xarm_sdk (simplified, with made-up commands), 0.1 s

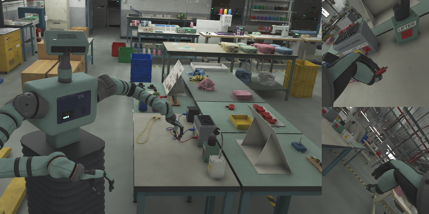R 501 -168 200, 30 30 -90, 58 70 42, 25, tips 12 21 104, 18 59 105, 4 58 105. L 274 584 87, 11 -18 -98, -27 -95 15, 9, tips 12 -30 103, 17 -51 105, 3 -51 104. Base. Camera 1286 -833 914, -59 73 -34, 76 65 5
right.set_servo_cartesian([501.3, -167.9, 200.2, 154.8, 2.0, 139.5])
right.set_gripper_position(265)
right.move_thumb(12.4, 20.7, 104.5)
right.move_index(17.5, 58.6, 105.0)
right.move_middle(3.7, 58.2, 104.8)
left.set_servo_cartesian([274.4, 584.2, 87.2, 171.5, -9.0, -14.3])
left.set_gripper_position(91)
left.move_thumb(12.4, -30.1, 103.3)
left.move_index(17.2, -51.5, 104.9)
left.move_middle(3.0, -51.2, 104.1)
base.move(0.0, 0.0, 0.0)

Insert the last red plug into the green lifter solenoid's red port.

right.set_servo_cartesian([501.5, -167.7, 199.8, 154.9, 1.9, 139.5])
right.set_gripper_position(263)
right.move_thumb(13.0, 20.0, 104.4)
right.move_index(17.6, 58.7, 104.9)
right.move_middle(3.9, 58.7, 104.8)
left.set_servo_cartesian([290.7, 572.5, 115.8, 162.3, -11.8, -2.5])
left.set_gripper_position(0)
left.move_thumb(14.1, -38.8, 100.4)
left.move_index(17.1, -43.3, 102.2)
left.move_middle(3.6, -48.9, 103.3)
base.move(0.1, -0.1, 0.0)
